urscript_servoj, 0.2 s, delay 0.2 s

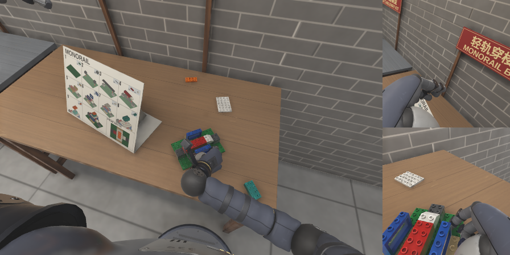R joints 21 9 -75 99 -28 -93 138, 445 41 46, 50 38 -78, 60 -80 -1, 38, tips 17 11 124, 15 83 125, 6 45 63, -11 43 56, -22 42 51. L joints 13 79 40 139 67 -94 111, 420 369 560, 73 -39 -56, -52 -85 -8, 96, tips 15 12 123, 21 -106 124, 4 -106 125, -13 -107 122, -28 -104 102. Torso joints 780. Base. Head 13 55. Camera 120 16 680, 55 12 -82, 22 -98 0
servoj([0.3685, 0.1536, -1.3013, 1.7326, -0.4949, -1.6259, 2.4146]) # right
rq_move(155) # right
set_thumb([0.017, 0.011, 0.124]) # right
set_index([0.015, 0.083, 0.125]) # right
set_middle([0.006, 0.045, 0.063]) # right
set_ring([-0.011, 0.043, 0.056]) # right
set_little([-0.022, 0.042, 0.051]) # right
servoj([0.2309, 1.3741, 0.7042, 2.4326, 1.1677, -1.6458, 1.9310]) # left
rq_move(0) # left
set_thumb([0.015, 0.012, 0.123]) # left
set_index([0.021, -0.106, 0.124]) # left
set_middle([0.004, -0.106, 0.125]) # left
set_ring([-0.013, -0.107, 0.122]) # left
set_little([-0.028, -0.104, 0.102]) # left
set_torso([0.780])
set_base([0.000, 0.000, 0.0000])
set_head([0.2205, 0.9664])

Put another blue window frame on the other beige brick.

servoj([0.3677, 0.1499, -1.2966, 1.7335, -0.4916, -1.6312, 2.4142]) # right
rq_move(138) # right
set_thumb([0.017, 0.007, 0.124]) # right
set_index([0.015, 0.088, 0.125]) # right
set_middle([0.006, 0.044, 0.063]) # right
set_ring([-0.010, 0.043, 0.056]) # right
set_little([-0.021, 0.041, 0.051]) # right
set_base([0.000, 0.000, -0.0002])
